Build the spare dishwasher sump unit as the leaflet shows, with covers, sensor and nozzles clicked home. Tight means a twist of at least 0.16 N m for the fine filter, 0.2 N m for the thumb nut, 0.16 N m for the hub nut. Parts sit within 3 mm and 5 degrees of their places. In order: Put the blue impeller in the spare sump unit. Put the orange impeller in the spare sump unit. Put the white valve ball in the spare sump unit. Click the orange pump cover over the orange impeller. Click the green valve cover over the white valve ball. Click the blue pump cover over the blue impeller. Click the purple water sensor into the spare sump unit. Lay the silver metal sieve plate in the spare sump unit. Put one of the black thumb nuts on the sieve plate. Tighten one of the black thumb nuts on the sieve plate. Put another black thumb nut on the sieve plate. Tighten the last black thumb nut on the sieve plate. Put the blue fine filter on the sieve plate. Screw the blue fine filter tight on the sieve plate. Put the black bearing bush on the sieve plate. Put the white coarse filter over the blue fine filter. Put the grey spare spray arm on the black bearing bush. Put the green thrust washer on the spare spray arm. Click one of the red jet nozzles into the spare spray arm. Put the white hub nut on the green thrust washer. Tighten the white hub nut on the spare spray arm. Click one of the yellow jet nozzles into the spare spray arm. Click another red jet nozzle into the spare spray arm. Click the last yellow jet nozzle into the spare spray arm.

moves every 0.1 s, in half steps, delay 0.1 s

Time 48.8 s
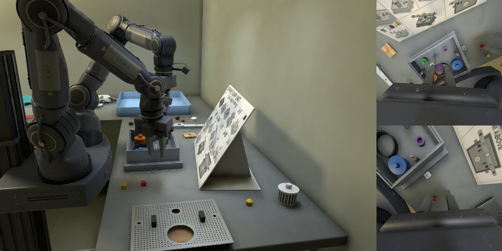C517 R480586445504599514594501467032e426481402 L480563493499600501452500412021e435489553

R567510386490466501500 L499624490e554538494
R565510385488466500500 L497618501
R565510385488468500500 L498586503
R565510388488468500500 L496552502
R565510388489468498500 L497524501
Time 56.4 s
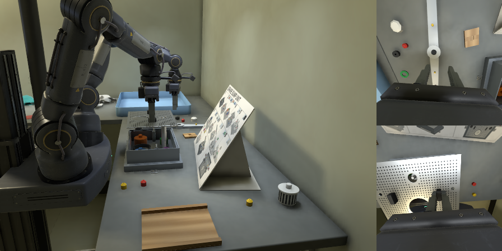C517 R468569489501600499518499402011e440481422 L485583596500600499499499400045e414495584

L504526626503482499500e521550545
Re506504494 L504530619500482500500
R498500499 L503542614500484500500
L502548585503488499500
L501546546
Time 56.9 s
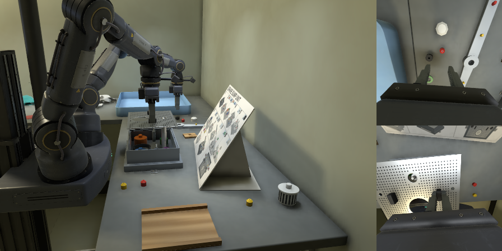C517 R468569489501600499518499402011e441481421 L486592628500600499515499401045e421510595

L502534516501498498500
hold
hold
R498498496503500499500
hold
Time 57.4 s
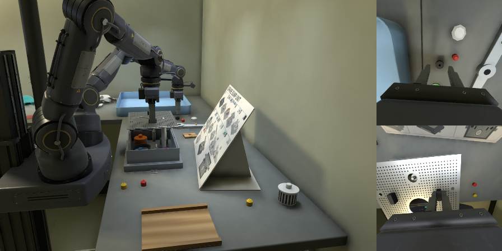C517 R468569489501600499518499402011e441481421 L487598632500600500517500401045e422513596

L497498498
hold
L498498499
R498498499
hold
hold
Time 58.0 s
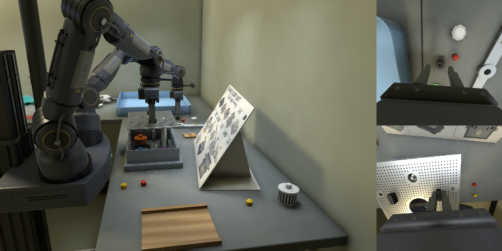C517 R468569489501600500518500402011e441481421 L486598633500600500516500401045e422513596

R498498496 L499496494
R499498494
L499496494
hold
R498498499
L498502499
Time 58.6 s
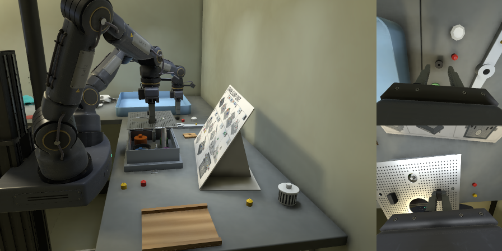C517 R468569488501600500518500402011e441481421 L487598632500600500517500401045e422512596

R499504497502502501500 L498520496
R498508496 L498540496502498501500
R498510496 L499544497
R499510497 L499534497500500500460
R499510497 L498516499500500500460
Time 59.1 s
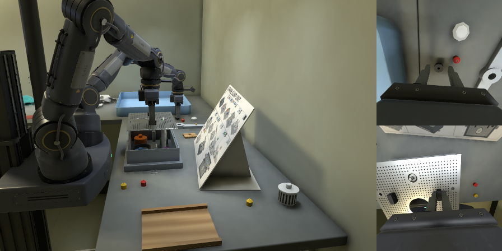C517 R468571488500600500517500401011e442481421 L487606632500600500517500401045e424516597

R497508498 L497504498500500500460
R497506498 L499498497501500498462
hold
L498496499
hold
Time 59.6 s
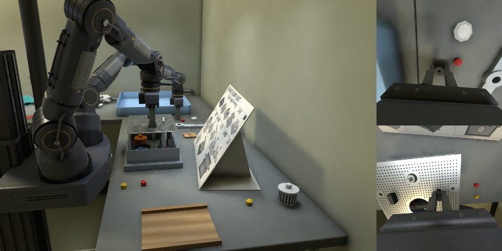C517 R468573488500600500517500401011e442482421 L486607632500600500517500401024e424516597

hold
hold
R499522497
R499548497
R499556497
R497544498
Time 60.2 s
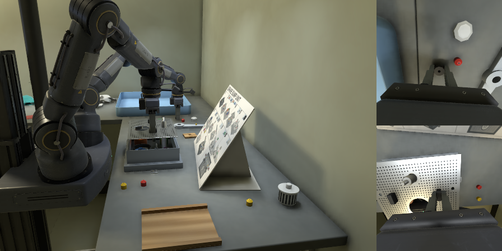C517 R468581488500600500517500401011e446483424 L486607632500600500517500401024e423516597

R497530498
R498520499
R500510500504500498500
R500506500507500497500
R501506498507500497500
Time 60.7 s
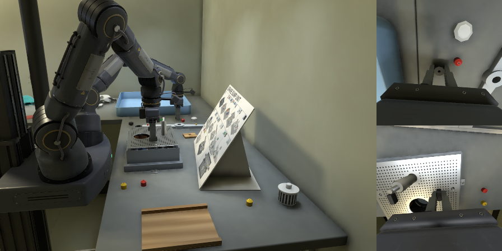C517 R468587488501600503517502401011e448484425 L486607632500600500517500401024e423516597

R499508497505500496500
R496506495
R495502492
R494502491499500502500
R495506492495500504500
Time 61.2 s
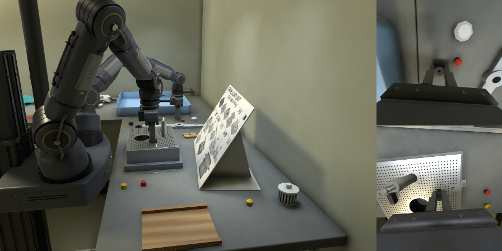C517 R468589488502600504516503401011e447484425 L486608632500600500517500401024e423516597

R497508493
R499508494495500504500
R500506496496500502500
R501502498
hold
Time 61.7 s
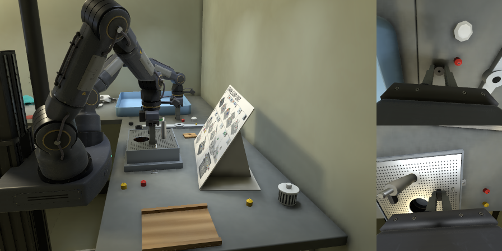C517 R468590488500600500517500401011e450485427 L486607632500600500517500401024e423516597

hold
hold
R499502497500500500510 L497466493
R499502497500500500508 L492436483500502500500
L477426447500504500500
L459440412500508500500
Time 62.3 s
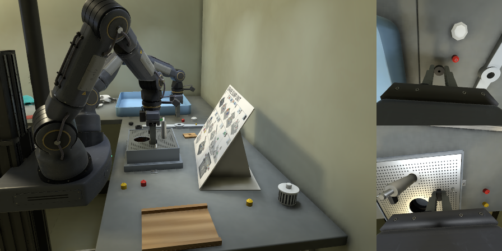C517 R468590488500600500517500401012e450485427 L485599629500600500516500401024e420508594

R498500496 L450456389500510500500
R498494496 L446472382499510502500
R499470497 L445482379499512502500e451444459
R505446492 L445482379500512500500
R527442465 L445482379498512499500
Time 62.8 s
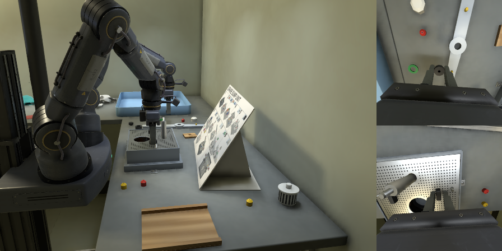C517 R469586488500600500517500401019e447484425 L472591600500600501507501400024e405490581

R553454437 L448482378497510501500
R571476415 L450482375499512502500
R576496411 L457482375499512502500
R577506410 L465482373500512500500
R577508410 L474480371498512499500
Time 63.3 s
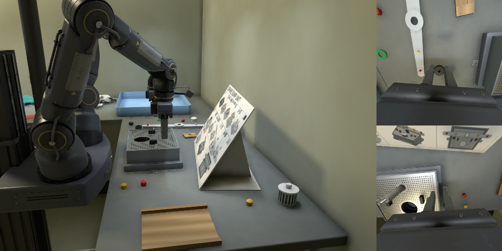C517 R485579470500600501517501401019e443483413 L460586568500600501497501400024e395481569

R573508413e512516470 L483480372497512501500
R568512420 L493480371499512502500
R550516442 L503480371499514502500
R529520466 L511480369497514501500
R511514486 L521480371498514499500e586518503
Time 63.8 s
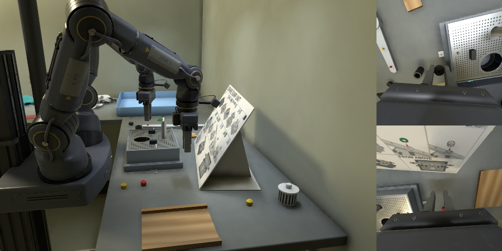C517 R501583450499600501517501401019e447487408 L457581534500600501485501401024e402481567

L530480372498514499500
L536480374498514499500
L538480375498512499500
L537480376498512499500
L538486379498512499500
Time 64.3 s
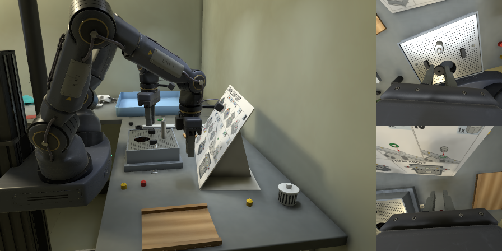C517 R502584449500600500517500401019e447488408 L466576500500600500473500404024e429487558

R497498501 L532510395500512500500
L525534416500510500500e574538441
L513542454498506499500
L504536486
L497522501
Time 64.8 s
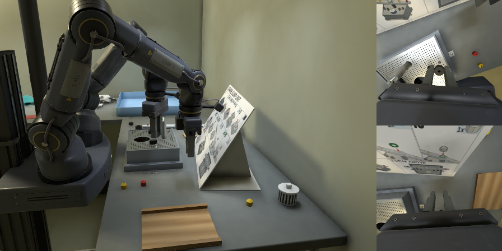C517 R502584449500600500517500401019e447488408 L473582479500600500465500406024e444494546

hold
L499500502
hold
hold
hold
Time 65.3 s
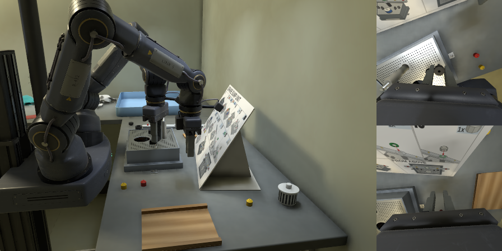C517 R502584449500600500517500401019e447488408 L473584479500600500465500406024e444494546

hold
hold
hold
R498498503 L497500505
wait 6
L499504502
L499508502
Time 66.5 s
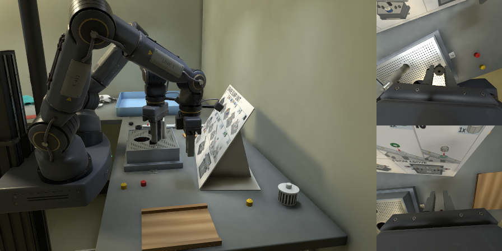C517 R502584449500600500517500401019e447488408 L473584480500600500465500406024e444494546

L502510501
L502508501
L501504503
L497502505
L495502504
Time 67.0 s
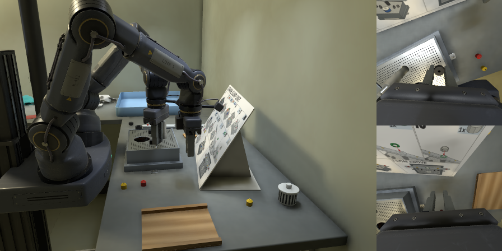C517 R502584449500600500517500401019e447488408 L473586480500600500465500406024e445495546

L492502502
L494502498
L495502497
L498502496
L502502497
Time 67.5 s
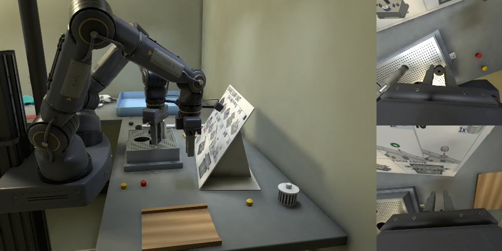C517 R502584449500600500517500401019e447488408 L473586480500600500465500406024e445495545

L503500499
L503500502
L502506504
L501512503
L501510503
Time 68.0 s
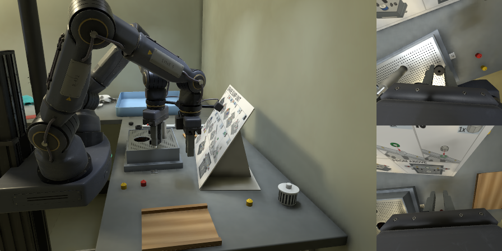C517 R502584449500600500517500401019e447488408 L473588480500600500465500406024e446496545

hold
hold
L501498503
L501498503501500498510
L501498503501500498509
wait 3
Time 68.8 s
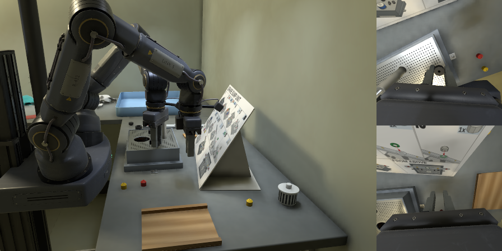C517 R502584449500600500517500401019e447488408 L473588480500600500465500406033e446496545

hold
hold
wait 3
R496496502498496499514 L497494501
R491488506498478499500 L497468505500496500500
R487478513500456500500 L492444516500486500500
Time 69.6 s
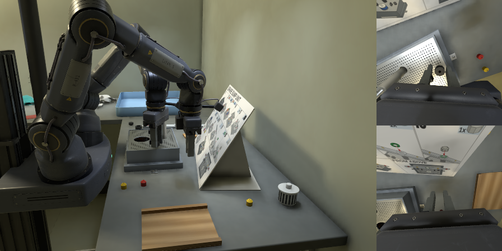C517 R502583450500600500523500403019e446487408 L473586480500600500466500406033e445495546

R481478519500434500500 L479448551500456500500
R476484523500418500500 L465466584500426500512
R474490526500408500500 L457488603500408500500e409460556
R475492524500408500500 L456504605500408500500e411468550
R475494524500408500500 L458510606500408500500
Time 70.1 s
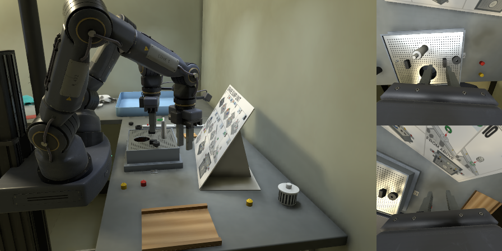C517 R497579455500600500578500437033e445487406 L466578498500600500521500402033e424484557

R475496524500408500500 L457510603500408500500
R475496524500406500500 L457510603500406500500
R475496524500404500500e511510490 L456510605500406500500
R475496524500408500500e511510490 L458510602500408500500
R473496523500406500500e512510493 L456512605502406501500
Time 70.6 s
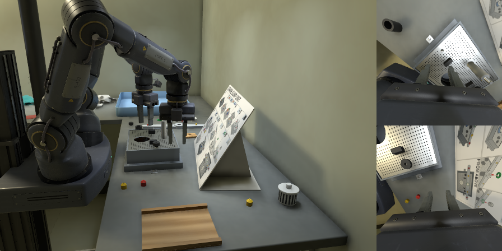C517 R490578462500600500597500525033e447489404 L454582529501600499592499460045e398479562

R475496524500406500500e512510493 L457512603502408501500
R475496524501406498500e513510494 L456510605500406500500
R475496524500406500500e515512495 L456510605500406500500
R475496524500408500500e517512496 L460510603502408501500
R475498524500406500500e519516496 L459510604502408501500
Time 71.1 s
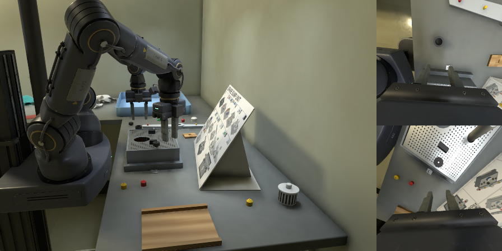C517 R484578468500600500551500586033e450492403 L444585554500600499593500536045e382478560

R476496523500408500500e521516497 L460510603502410501500
R474496521500408500500e523518498 L458510602502408501500
R473496523500408500500e524518499 L460510603502408501500
R473498523500406500500e529522500 L458510606503406499500
R475498524500408500500 L458512602503410499500
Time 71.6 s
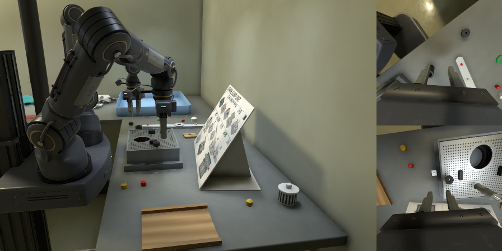C517 R477577475500600500461500592033e457497403 L432588584500600500525500597045e380477558

R476500523500410500500 L459522600500412500500
R477504521500416500500 L464534593500420500500
R482508517500436500500 L475542560502446501500
R486512510500458500500 L486540529502472501500
R492508502500480500500 L496524509
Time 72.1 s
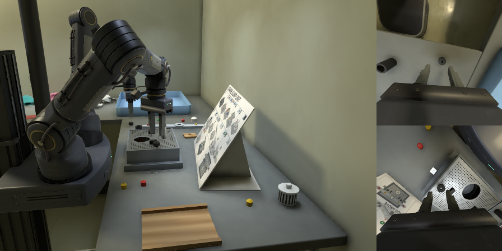C517 R473578480500600500414500551033e464502404 L425596603500600499468501595045e390479565

L499508502
hold
R498500499502500501500
hold
hold
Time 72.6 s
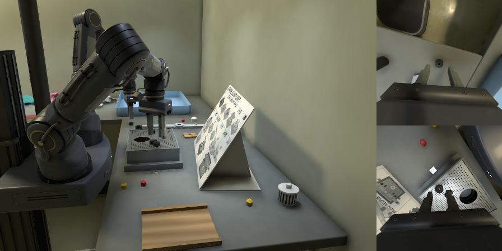C517 R472579480500600500411500546033e464503404 L425598604500600500466500594045e391480566

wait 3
R499498497
R498500496 L499500497
R498500496
hold
hold
R498520499 L497520498
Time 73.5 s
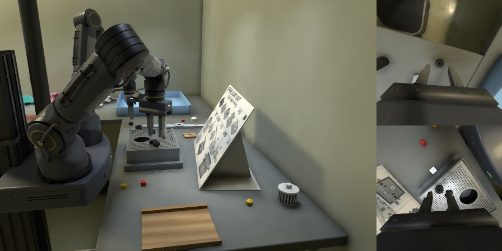C517 R472579480500600500411500546033e464503404 L425598603500600500466500594045e391480566

R498542499 L497540498
R498546499 L498546499
R498532499 L498534499
R497516498499500497500 L497518498
R498506499
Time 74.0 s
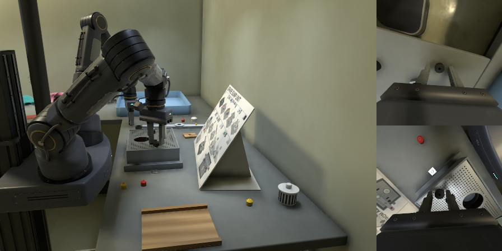C517 R472588480500600500411500546033e467506405 L425607603500600500467500594045e396483572

hold
R498498499500500500467 L498498499501498498460
R498498499 L498498499501498498460
L498498499500500500460
hold
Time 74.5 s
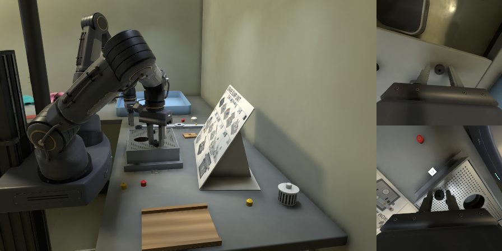C517 R472588480501600500411501546033e467506406 L424607603501600500466500594045e396483572

hold
hold
hold
L499498497500500500466
hold
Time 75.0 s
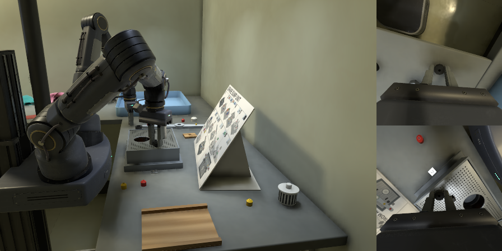C517 R472588480501600500411501546023e467506406 L425607603500600500466500594024e396483572

hold
hold
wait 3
L505476489501504503500
L512454474497508508500
L526438448496514514500
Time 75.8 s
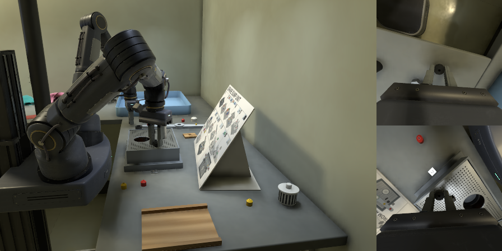C517 R472588480501600500411501546023e467506406 L426603601498600499469500595024e394481569

L542432424493522522500
L547434409494528527500
L544440409495530526500
L538452420498530522500
L531462430498528518500
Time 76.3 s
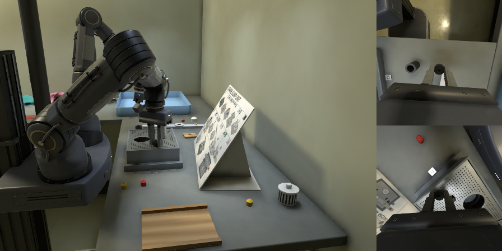C517 R472588480501600500411501546023e467506406 L437587580477597499492499600024e393479564

L526470434497526515500e529500492
L525476435498524511500e530496479
L529480433500522507500e532492468
L528482435501520503500e530492465
L530484431500518500500e526490460
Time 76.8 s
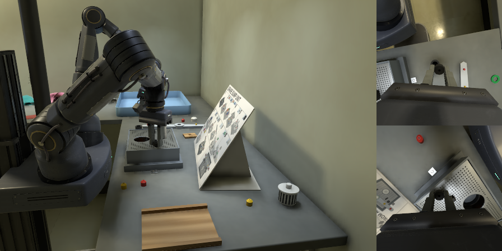C517 R472588480501600500411501546023e467506406 L446580561468595505516500599024e401478559

L532488428498512492500e518488450
L535492427497504486500e511486445
L539492425496502483500e507488438
L544496421495496478500e502488427
L550498415494492472500e494490417
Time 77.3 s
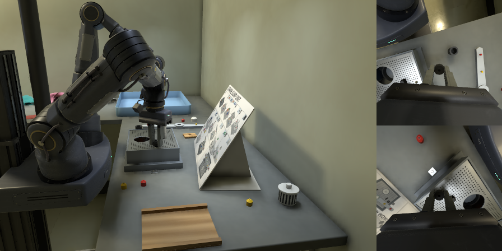C517 R472588480501600500411501546023e467506406 L455579543480598504518500598024e404475543

L549500417495492471500e492492416
L545506422495492471500e494498417
L534516441496492476500e502502427
L515524469e511506445
L503522492e516506465
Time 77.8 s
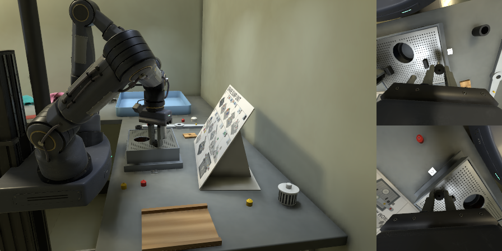C517 R472588480501600500411501546023e467506406 L465582527500600500511500599024e404474524

Le510504478
L497502501
hold
hold
Le502504489
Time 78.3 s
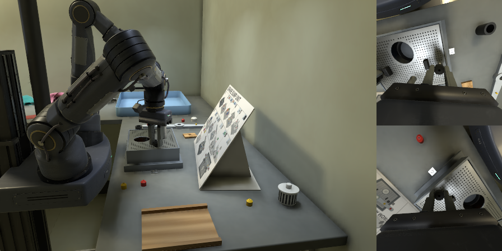C517 R472588480501600500411501546023e467505406 L465584527500600500512500599024e405475521

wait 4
L497500501
hold
hold
hold
R499500497499484502505 L499504502500486500505e506506475
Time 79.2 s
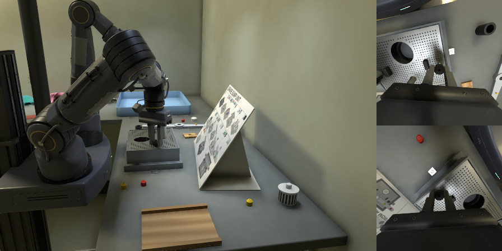C517 R472588480501600500412501547023e467505406 L465584527500600500512500599024e405475519

R499502497499470502500 L499508502500472500500e510512454
R499502497499472502500 L500510500500478500500e513512458
R499502497500486500505 L502508501e513510473
L501504503500498500500e509506482
L498502503e504504486
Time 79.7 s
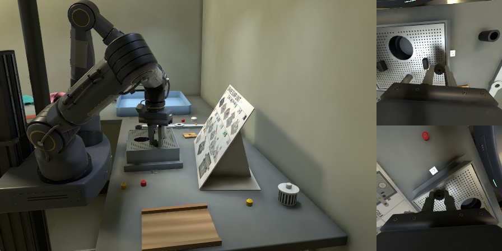C517 R472588480500600501406500535024e468507405 L465586527500600500498500600024e407477511

L494502501e500504486
L492502502e497506486
L494502498
L495504497
L499502497
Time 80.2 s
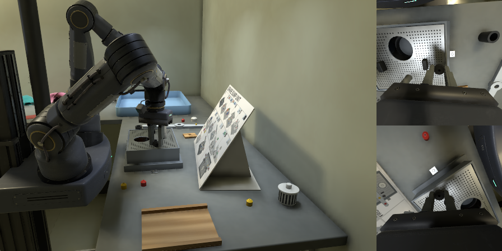C517 R472588480500600501406500535024e468507405 L465586527500600500498500600024e407478508

L502500497
L503498499
L502500501
L502508501
R499502497498504499500 L499514502501508498500
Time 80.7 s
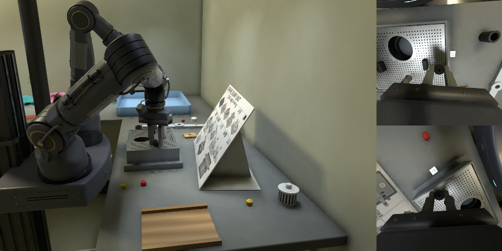C517 R472588480500600501406500534024e468507405 L465587527499600500498500600024e408478508

R499502497498544499500 L497512501501546498500
R499502497498588499500e485476509 L498504499500588500500
R499502497498610499500 L498502499498610499500
R499502497498616499500 L497502501498616499500
R499502497500618500500 L497502501498618499500
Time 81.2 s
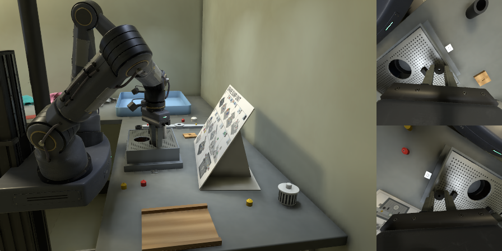C517 R472588480500600500453500588024e464501408 L465588527500600500566500575024e408476520

R499502497500616500500 L497502501500616500500
R499502497499616502500 L497502501500614500500
R499502497499616502500e479476518 L497502501500616500500
R499502497498618499500 L499502502500618500500
R499502497498616499500 L499502502500616500500
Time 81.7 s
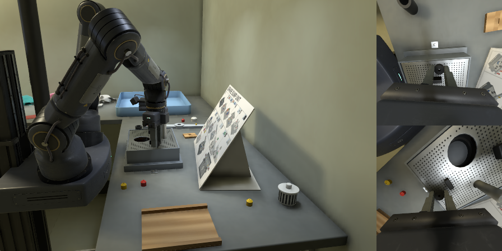C517 R472588480500600500553500585024e457493412 L464588527500600500598500480024e409475533

R498502499500616500500 L499502502500616500500
R498502499500618500500 L499502502500618500500
R498502499500618500500 L499502502500616500500
R498500499500616500500e485484516 L499502502500616500500
R500500500500616500500 L499502502500616500500
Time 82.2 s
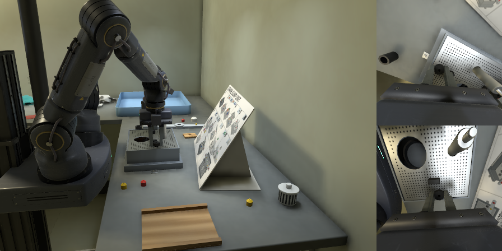C517 R472588480500600500600500497024e451488417 L464588527500600500532500405024e410476542

R500500500500616500500 L499502502500616500500
R500500500500616500500 L501502503500616500500
R500500500500614500500 L501502503500616500500
R500500500500614500500 L502502501500616500500
R501500498500614500500 L502502501500614500500
